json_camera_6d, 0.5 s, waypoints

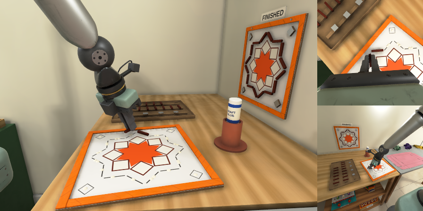R -83 58 527, 24 77 58, 82 15 -55, 7. Base. Camera 1024, -1 -96 -29
{"arm": {"position": [-0.083, 0.058, 0.527], "rotation": [0.512, -0.614, 0.601, 0.824, 0.153, -0.545], "gripper": 0.007}, "base": [0.000, 0.000, 0.000]}

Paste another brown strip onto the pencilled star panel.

{"arm": {"position": [-0.083, 0.071, 0.533], "rotation": [0.511, -0.614, 0.602, 0.825, 0.153, -0.544], "gripper": 0.007}, "base": [0.000, -0.001, 0.000]}
